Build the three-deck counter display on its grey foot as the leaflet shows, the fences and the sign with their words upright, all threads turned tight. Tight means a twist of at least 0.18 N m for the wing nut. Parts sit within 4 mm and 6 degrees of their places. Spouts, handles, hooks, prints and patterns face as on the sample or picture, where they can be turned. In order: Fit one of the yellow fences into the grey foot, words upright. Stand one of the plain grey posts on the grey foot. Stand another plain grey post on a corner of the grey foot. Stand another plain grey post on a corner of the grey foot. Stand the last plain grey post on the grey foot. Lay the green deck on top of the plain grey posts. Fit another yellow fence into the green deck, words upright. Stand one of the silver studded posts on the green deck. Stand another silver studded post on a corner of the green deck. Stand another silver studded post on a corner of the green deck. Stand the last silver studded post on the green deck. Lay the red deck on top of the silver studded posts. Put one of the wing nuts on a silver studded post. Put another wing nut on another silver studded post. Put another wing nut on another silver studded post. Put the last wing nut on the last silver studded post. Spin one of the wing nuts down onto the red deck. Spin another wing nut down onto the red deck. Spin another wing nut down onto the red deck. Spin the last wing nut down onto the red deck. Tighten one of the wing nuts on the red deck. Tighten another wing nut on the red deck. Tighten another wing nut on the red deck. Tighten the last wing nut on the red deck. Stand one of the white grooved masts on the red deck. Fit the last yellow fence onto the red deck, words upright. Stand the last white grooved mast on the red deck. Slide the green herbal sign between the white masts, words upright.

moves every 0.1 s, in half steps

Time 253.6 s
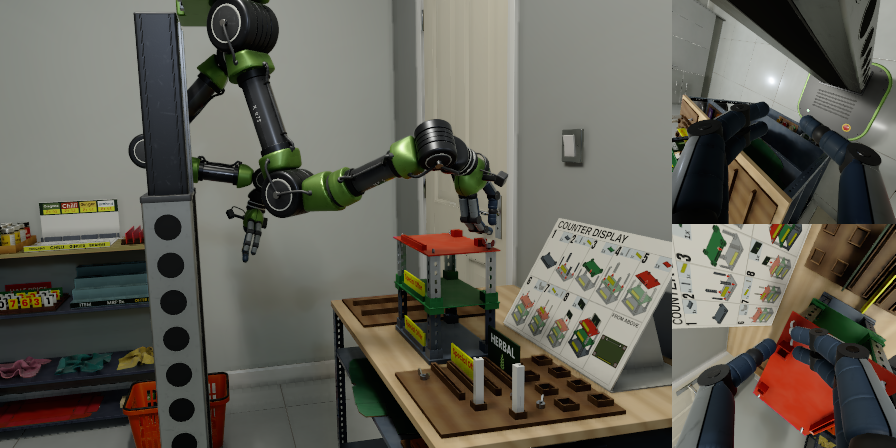C508 R578541549535589528432545442016t500483646i512516647m488516646e475523565 L435574664491574433462560571032t500525645i512476647m488476646e365498678

B500477500
B500469500
B500462500
B500456500
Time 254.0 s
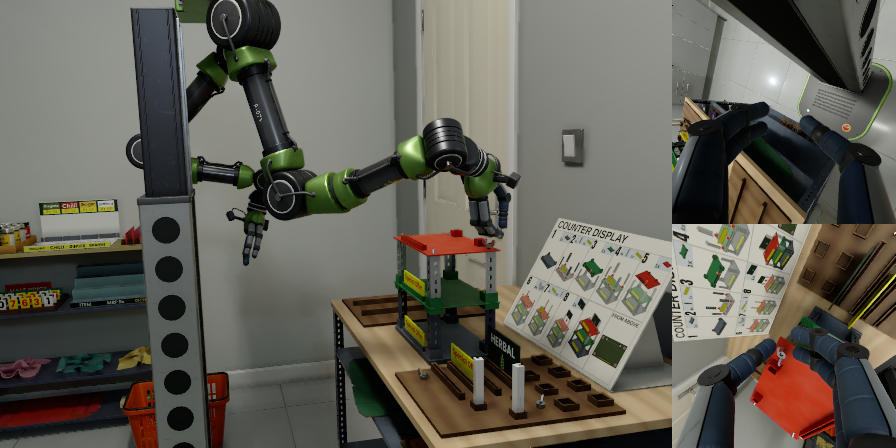C508 R581542535535589528432545442016t500483646i512516647m488516646e477523553 L437574650491574433462560571032t500525645i512476647m488476646e367498666

B500451499
B500446499
B500442500
B500439500
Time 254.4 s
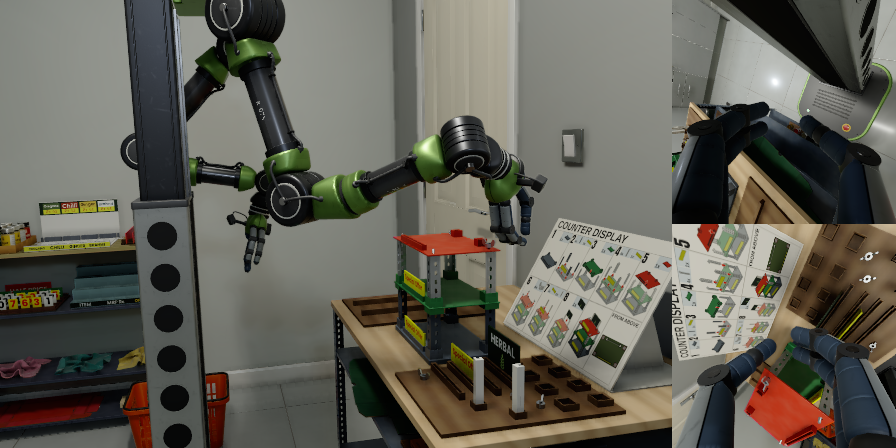C508 R585542512535589528432545442016t500483646i512516647m488516646e481523531 L442574627491574433462560571032t500525645i512476647m488476646e371498644

B500436500
B500434500
B500433500
B500433499
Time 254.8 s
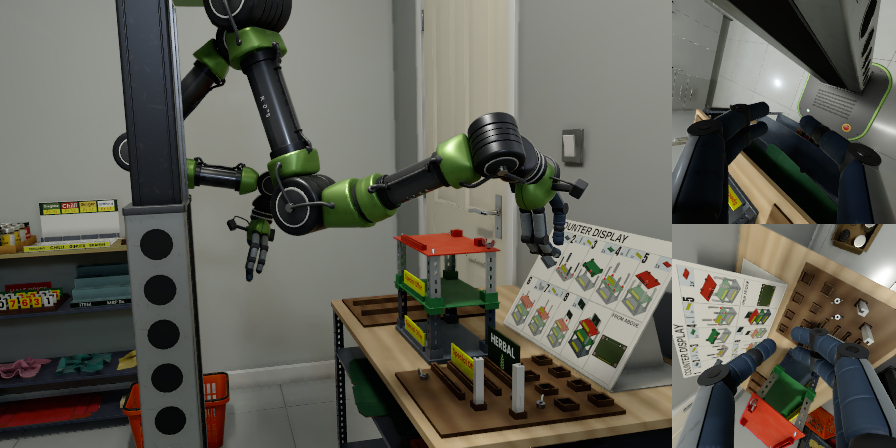C508 R590542484535589528432545442016t500483646i512516647m488516646e486523504 L447574600491574433462560571032t500525645i512476647m488476646e376498617

B500434499
B500436500
B500438500
B500442500
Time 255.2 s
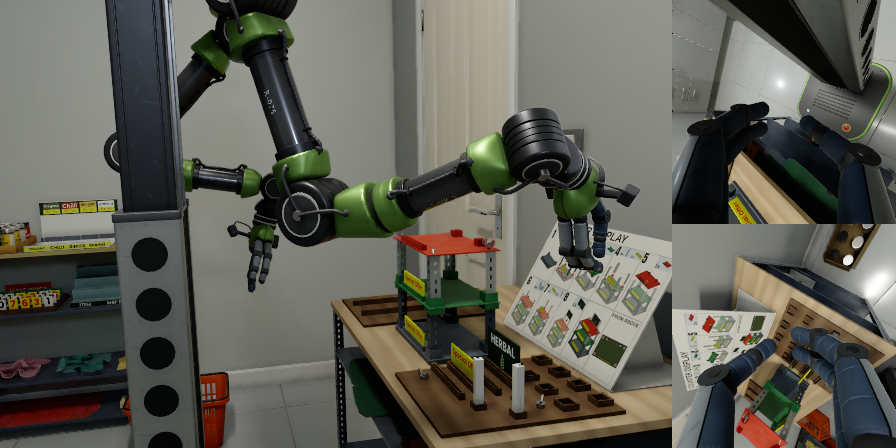C508 R594542458535589528432545443016t500483646i512516647m488516646e491523477 L451574573491574433462559571032t500525645i512476647m488476646e381498591

B500447499
B500452500
B500457500
B500464500
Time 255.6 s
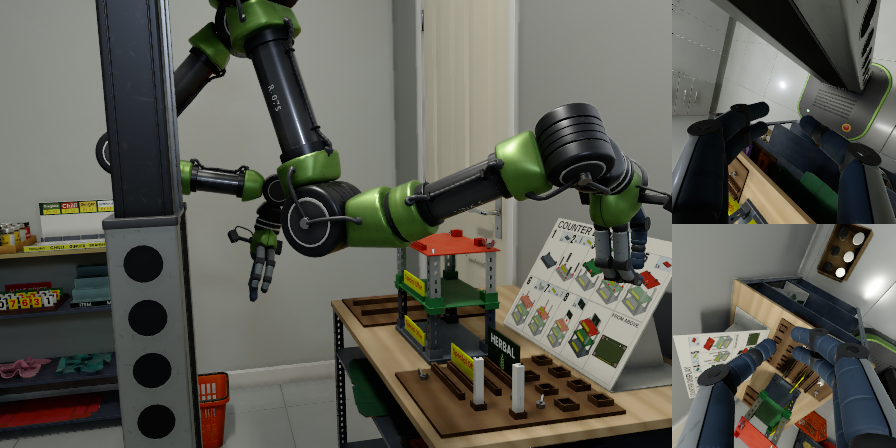C508 R598542438535589529432545443016t500483646i512516647m488516646e494523457 L455574554490574433462559571032t500525645i512476647m488476646e384498570

B500471499
B500478500
B500485500
hold
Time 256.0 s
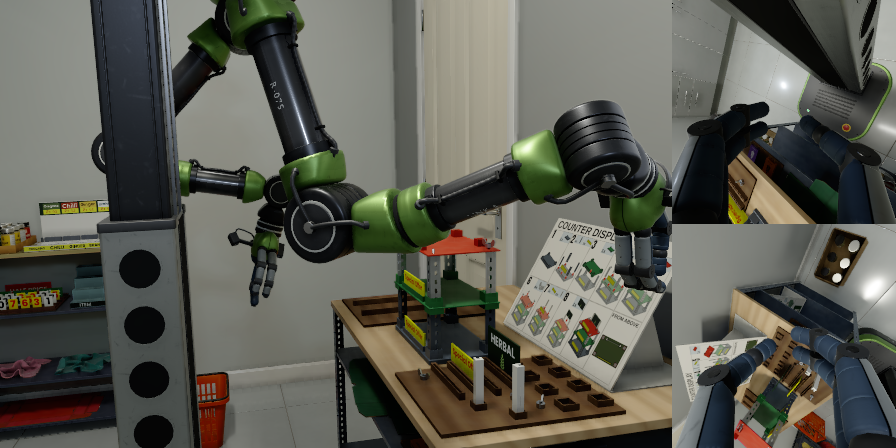C508 R599542430535589529432545443016t500483646i512516647m488516646e496523447 L456574545490574433462559571032t500525645i512476647m488476646e386498560

hold
hold
hold
hold
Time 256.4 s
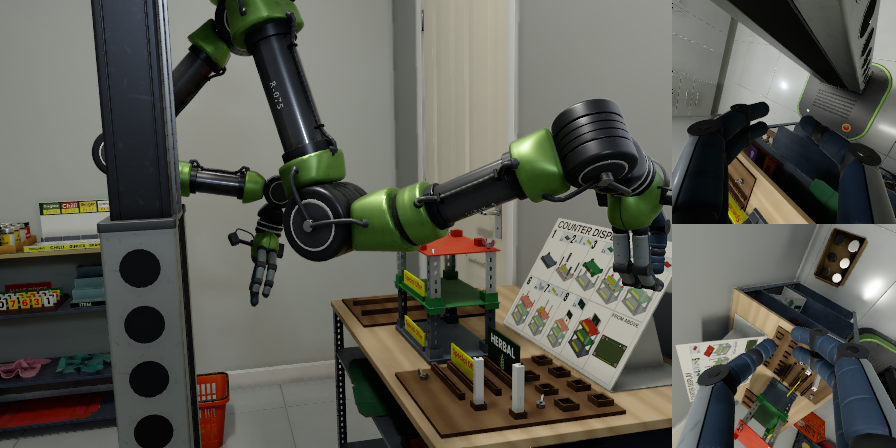C508 R599542431535589528432545442016t500483646i512516647m488516646e496523447 L456574547491574433462560571032t500525645i512476647m488476646e386498560

hold
hold
hold
hold
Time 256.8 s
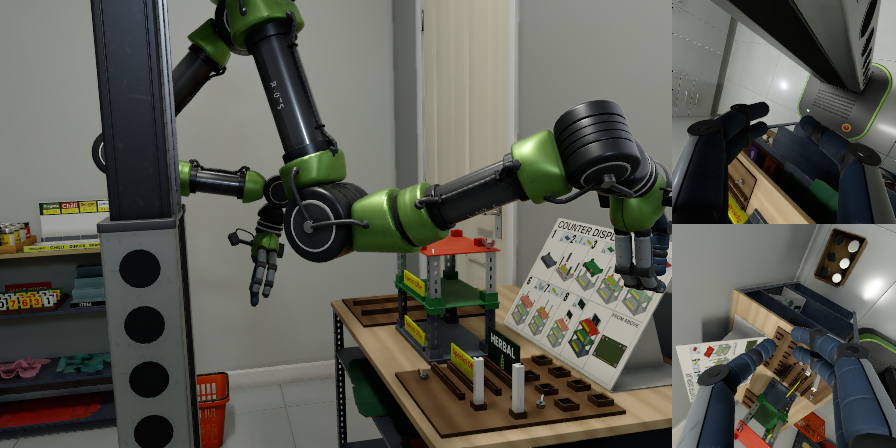C508 R599542430535589528432545443016t500483646i512516647m488516646e496523447 L456574546490574433462559571032t500525645i512476647m488476646e386498560

hold
R498504510491490495500t500495500i500505500m500505500
R495512517480478491500
R493524529465458485500i500505500
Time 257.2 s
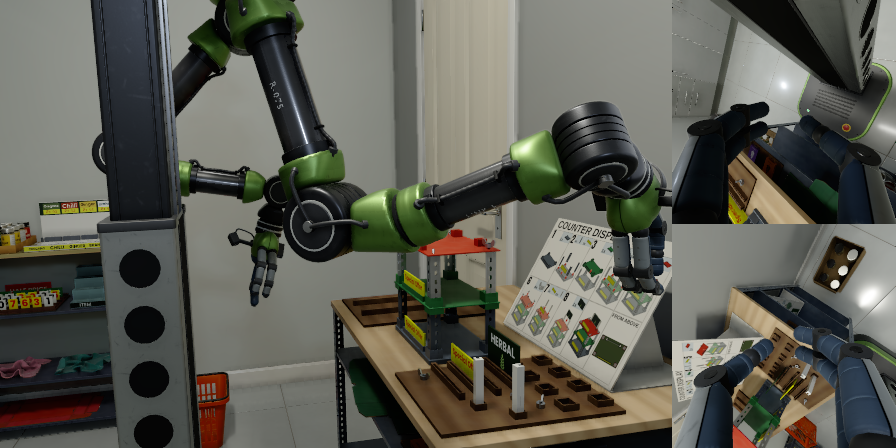C508 R599543432536590525438543435023t500479646i512519647m488519646e496523447 L456574546490574433463560571032t500525645i512476647m488476646e386498560

R491532540452444479500
R491540549443430477500
R488544556439420475500
R486548555436414475500
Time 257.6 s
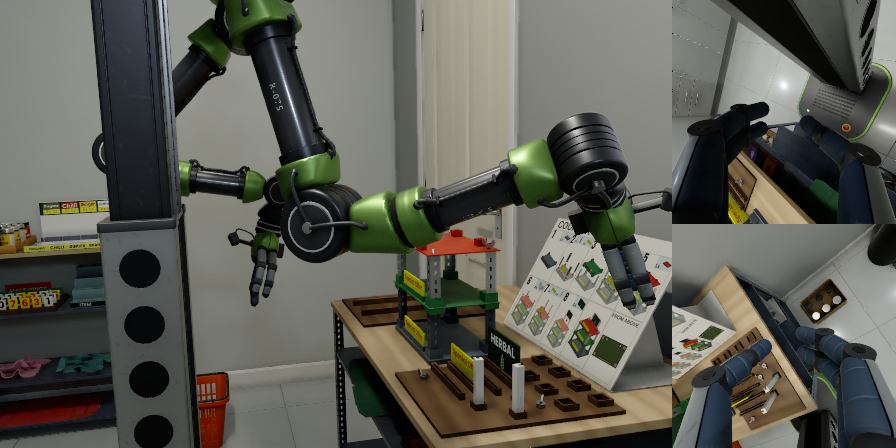C508 R597550439541591510475522406026t500478646i512521647m488521647e494524451 L456574546490574433463560571032t500525645i512476647m488476646e386498560

R486548555439412475500
R486546553440410476500
R486546553441408478500
R486546553444404481500
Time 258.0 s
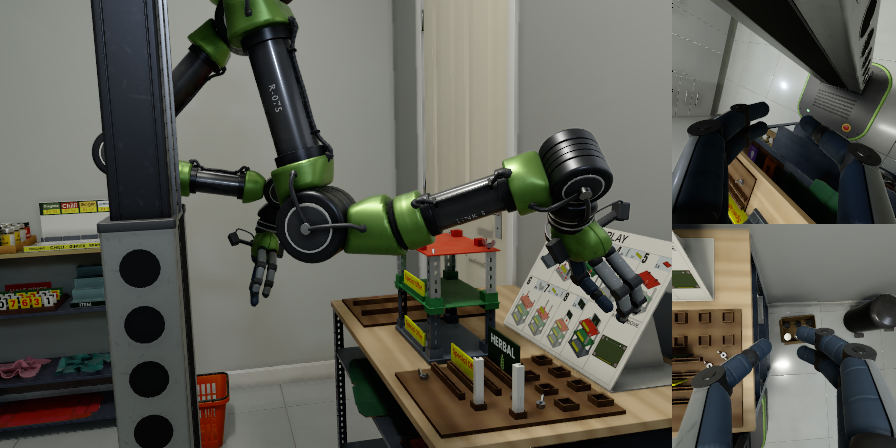C508 R595558448550586502528486405026t500478646i512521647m488521647e492525454 L456574546490574433463560571032t500525645i512476647m488476646e386498560

R486544550445404483500
R486542550447402486500
R485542548449402487500
R485542548450400489500
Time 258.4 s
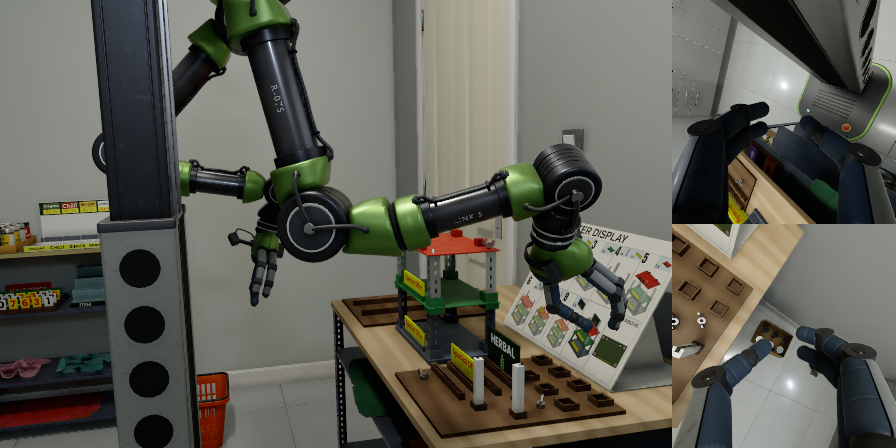C508 R594566456555583506570457443026t500478646i512521647m488521647e491525457 L456574546490574433463560571032t500525645i512476647m488476646e386498560

R484542547451400491500
R484538547454400494500
R485536545455398495500
R487536544456398500500
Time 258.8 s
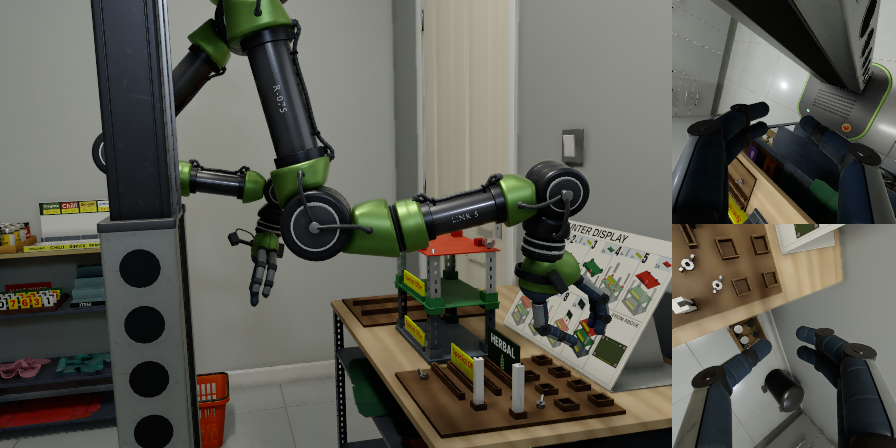C508 R591573464552584516584446505026t500478646i512521647m488521647e491525459 L456574546490574433463560571032t500525645i512476647m488476646e386498560

R487534544457396501500
R485534543458396503500
R487532541460396504500
R486532540462396507500
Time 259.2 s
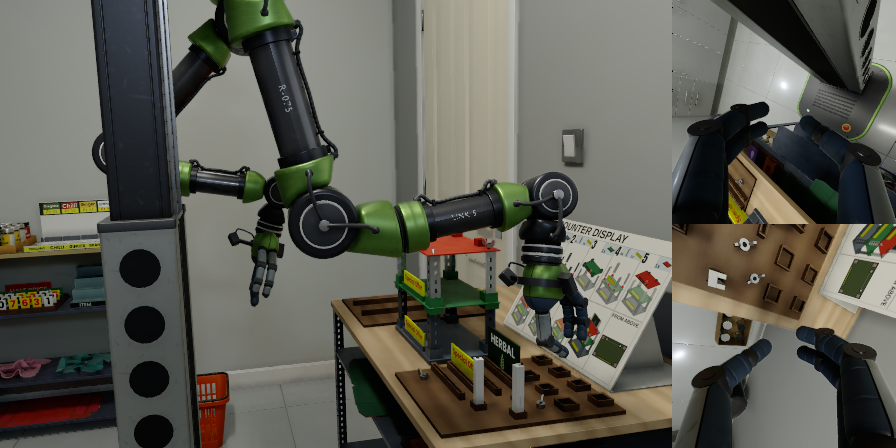C508 R589579472539589523564456564026t500478646i512521647m488521647e492525462 L456574546490574433463560571032t500525645i512476647m488476646e386498560

R487532541463394509500
R486532540465394510500
R487534538464394513500
R486536537467396516500
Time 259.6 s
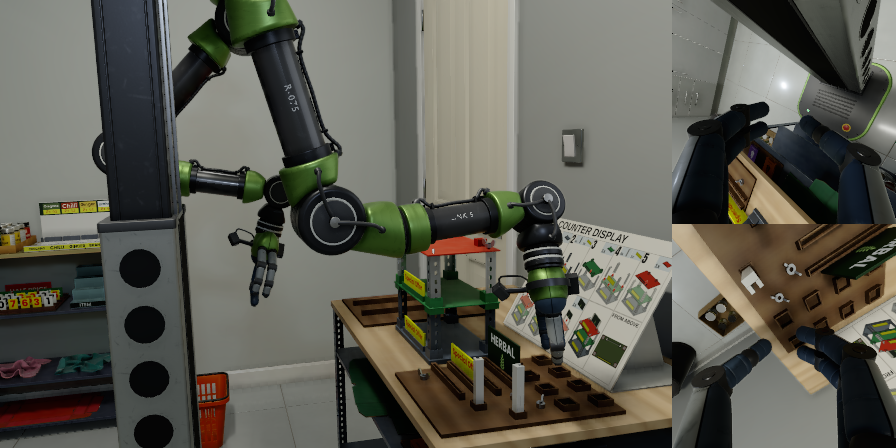C508 R586585478518596521514476596026t500478646i512521647m488521647e494525465 L456574546490574433463560571032t500525645i512476647m488476646e386498560

R489540537468398518500
R488550533471406518500
R490560529474420516500
R492562519483446511500
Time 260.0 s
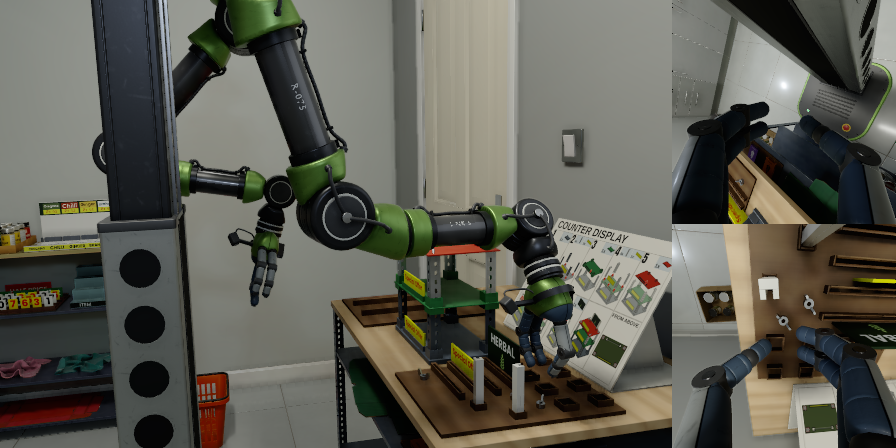C508 R584594484499600509464491593026t500478646i512521647m488521647e497524468 L456574546490574433463560571032t500525645i512476647m488476646e386498560

R495554509491472505500
R497536503
R497518500
hold
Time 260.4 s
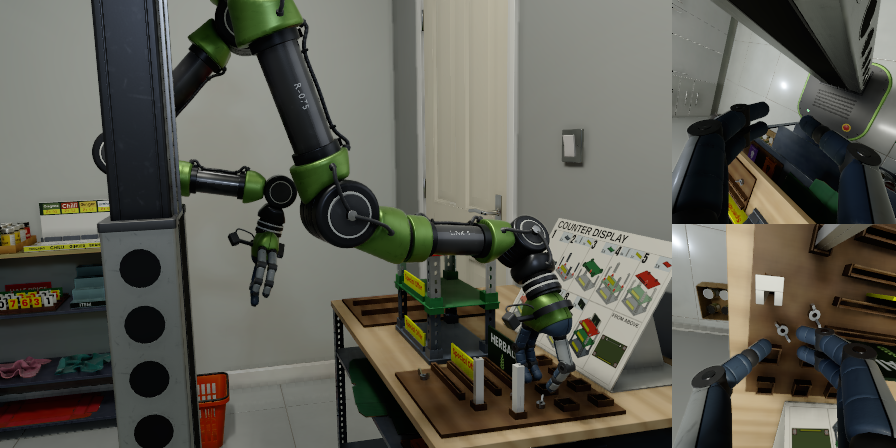C508 R584600484497600506457493590026t500478646i512521647m488521647e499523469 L456574546490574433463560571032t500525645i512476647m488476646e386498560

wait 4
R499500498
hold
hold
R497508497
R499518496
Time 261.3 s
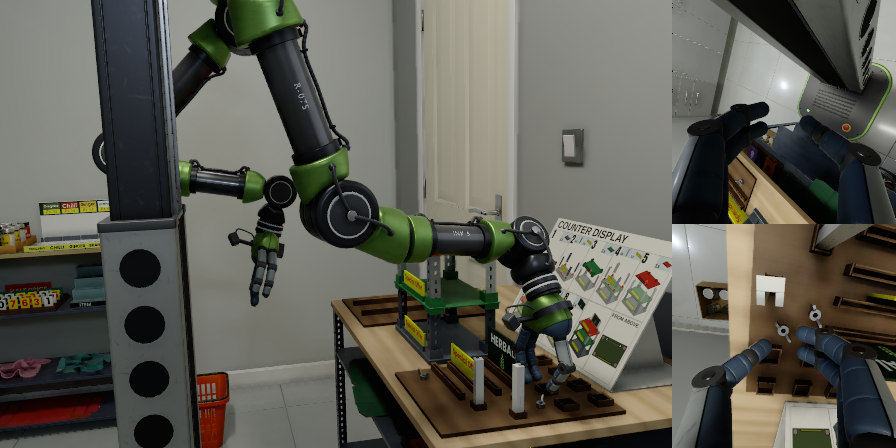C508 R584600484497600506458493590026t500478646i512521647m488521647e499523469 L456574546490574433463560571032t500525645i512476647m488476646e386498560

R499528496
R500532497
R500534500
R500534500
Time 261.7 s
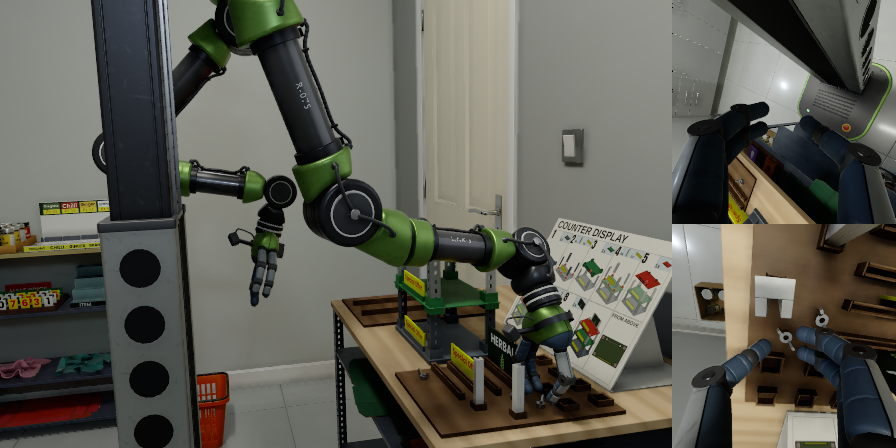C508 R584605484497600506458493590026t500478646i512521647m488521647e500523470 L456574546490574433463560571032t500525645i512476647m488476646e386498560

R498524501
hold
hold
Rt500505500i500495500m500496500
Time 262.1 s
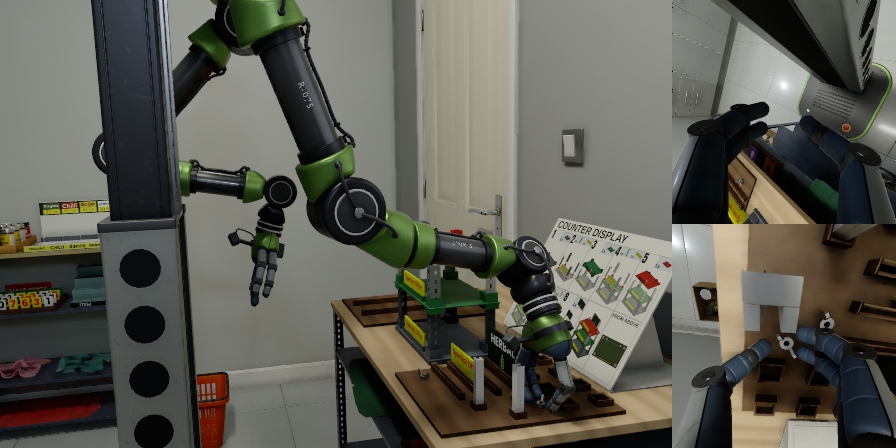C508 R584608484497600506458493590026t500478646i512521647m488521647e501522470 L456574546490574433463560571032t500525645i512476647m488476646e386498560

R499500498m500495500
Rt500505500i500494500
Rt500505500i500494500m500495500
Rt500505500i500494500m500495500
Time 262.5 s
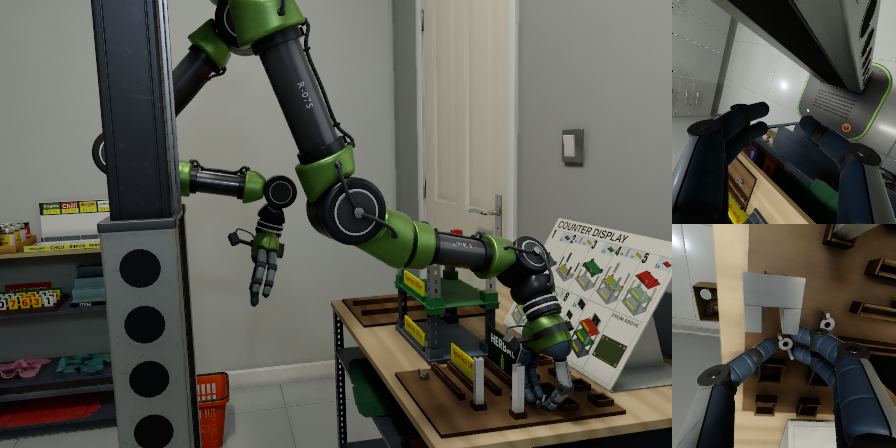C508 R584609484497600506458493590015t500484646i512515647m488516647e501522470 L456574546490574433463560571032t500525645i512476647m488476646e386498560

Rt500505500i500494500m500495500
Rt500505500i500494500m500495500
Rt500505500i500494500m500495500
Rt500501500i500494500m500500499
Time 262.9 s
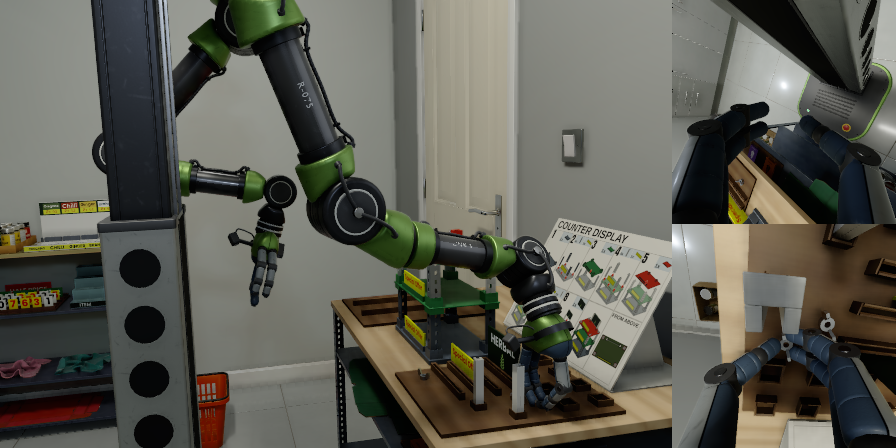C508 R584609484497600506458493590006t500488646i512509647m488512647e501522470 L456574546490574433463560571032t500525645i512476647m488476646e386498560

Rt500510495i500492496m500492496
Rt500520489i500485492m500484493
Rt500528483i500480488m500478489
Rt500523486i500482490m500481491
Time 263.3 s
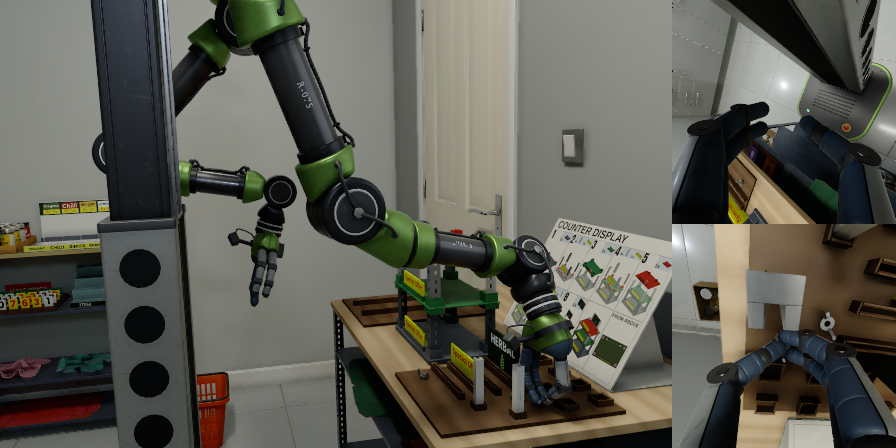C508 R584608484497600506458493590000t500494643i512504645m488508645e501522470 L456574546490574433463560571032t500525645i512476647m488476646e386498560

Rt500522487m500482491
Ri500483491m500482491
hold
hold
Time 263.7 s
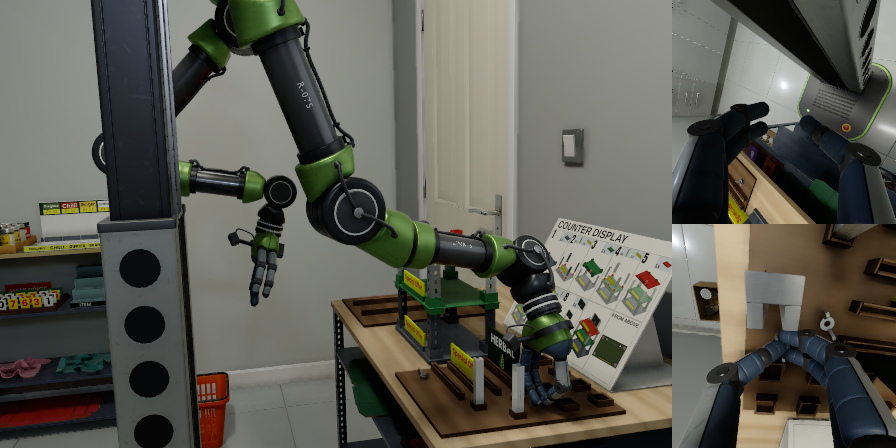C508 R584608484497600506458493590000t500494643i512504645m488508645e501522470 L456574546490574433463560571032t500525645i512476647m488476646e386498560

R497484500
R497462503500498500500
R495434509492488493500
R491414520483472485500t500518490i500487493m500486494
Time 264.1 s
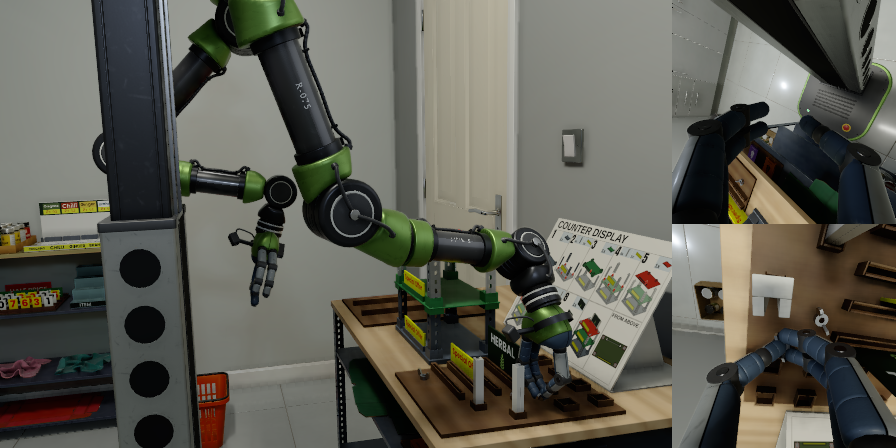C508 R584603484498600505456494590000t500494643i512504645m488508645e499523470 L456574546490574433462560571032t500525645i512476647m488476646e386498560

R481398541469448474500t500515492i500489495m500488495
R471390559461428465500t500518490i500487493m500486494
R459384579461414462500t500520488i500485492m500484492
R452382590467406462500t500522486i500484490m500482491
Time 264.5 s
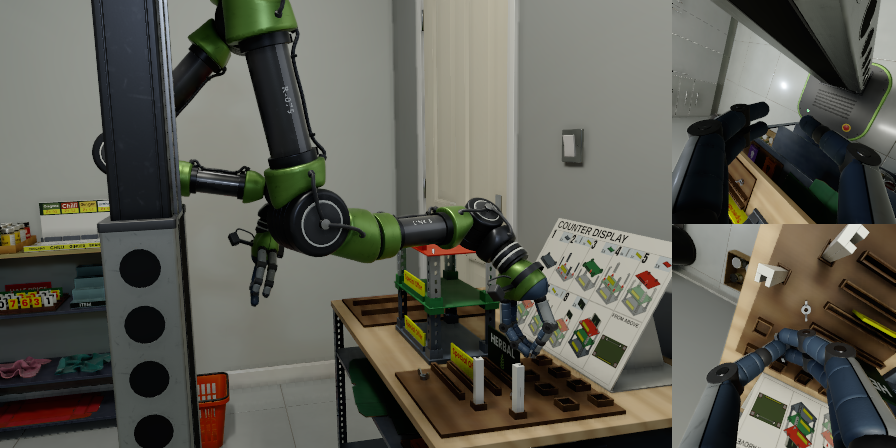C508 R581586493516598488429520567000t500493643i512504645m488507645e485526467 L456574546490574433462560571032t500525645i512476647m488476646e386498560

R446382595475406469500
R443384598483410475500i500484491
R438388599490414485500
R438390601496416488500
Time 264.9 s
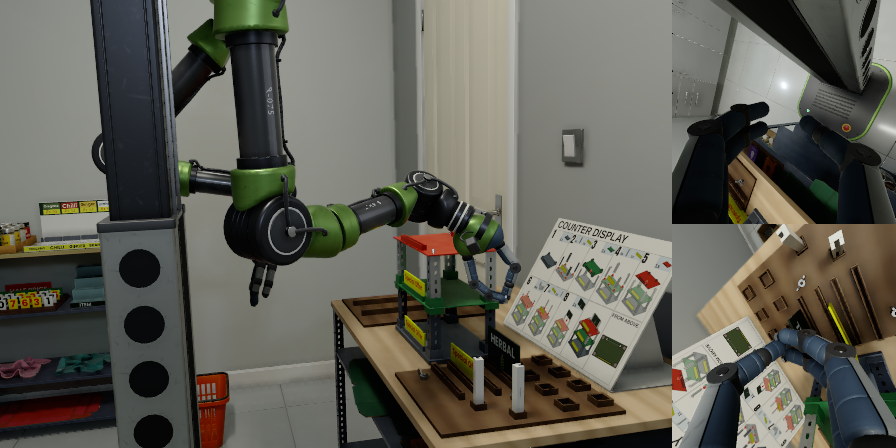C508 R572566509537592491410538520000t500493643i512504645m488507645e472527459 L456574546490574433463560571032t500525645i512476647m488476646e386498560

R434392602499418493500
R431394602502420493500
R426398603503420495500
R426404603505420496500
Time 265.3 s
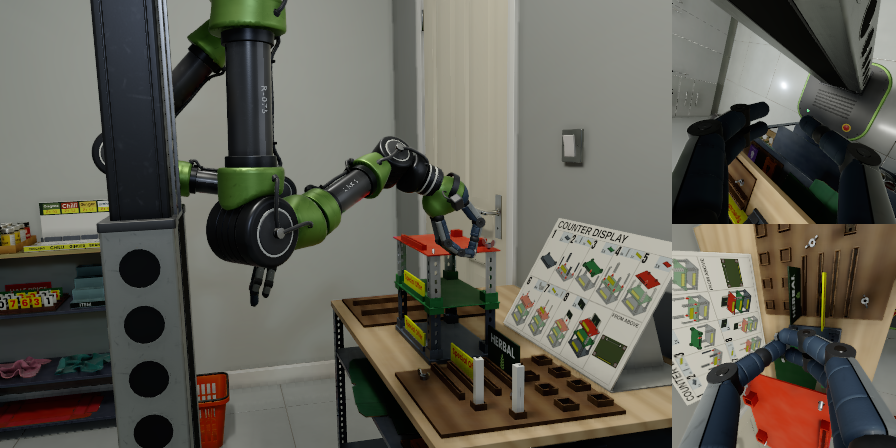C508 R562550524541591506411542482000t500493643i512504645m488507645e468527454 L456574546490574433463560571032t500525645i512476647m488476646e386498560

R427424600505422496500
R430450592505428496500
R450490566505448496500
R472522535504470499500
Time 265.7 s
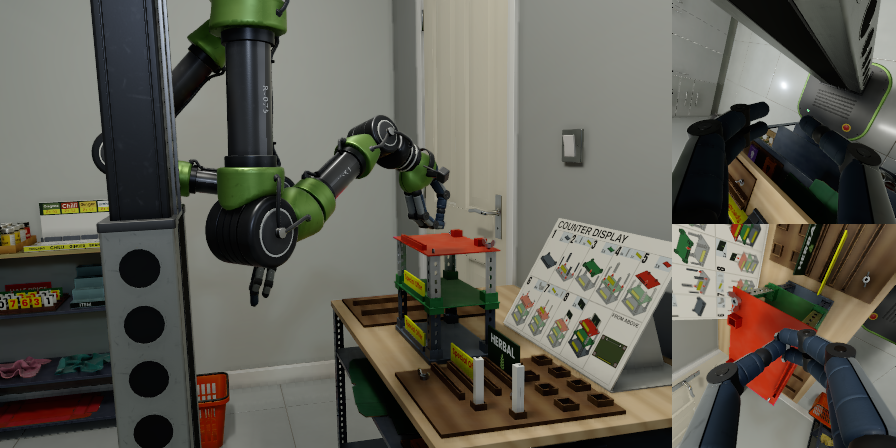C508 R549538542536589526429545445000t500493643i512504645m488507645e468527454 L456574546491574433463560571032t500525645i512476647m488476646e386498560

R490530513
Rt500518491i500488494m500486494
Rt500515492i500490495m500488495
hold
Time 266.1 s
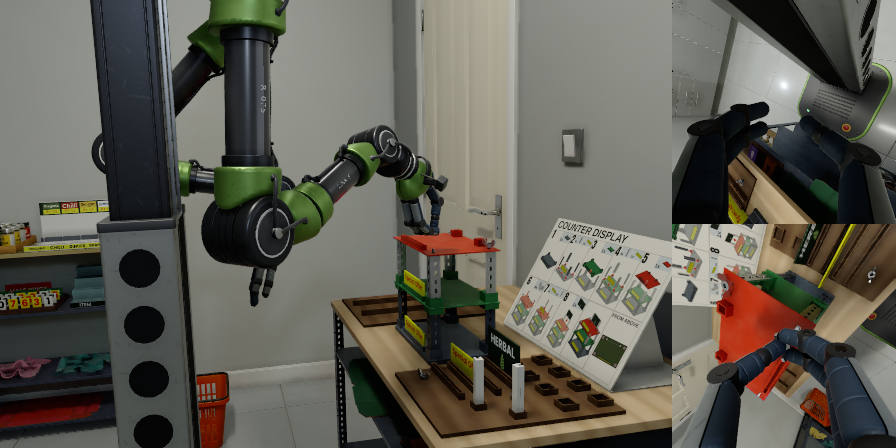C508 R548542544534589529432545442000t500493644i512504645m488507645e467527453 L456574546491574433463560571032t500525645i512476647m488476646e386498560

hold
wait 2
R500504500
R500510500503500500500
R502514499
